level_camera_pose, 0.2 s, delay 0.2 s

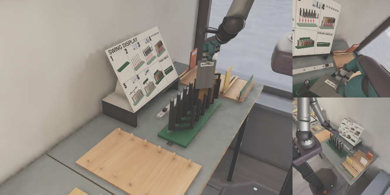R 277 488 1100, -6 100 4, -18 -5 98, 3, tips 14 38 124, 23 55 126, 5 55 125, -10 43 56, -22 42 51. Base. Camera 773, 1 53 85, 100 -1 0
R569622525494600504482495598003t500500500i500500500m500500500r500500500l500500500 B500500500

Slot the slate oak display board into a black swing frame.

R569621526489599503482495598000t502521492i498489496m500491496r500499500l501499501
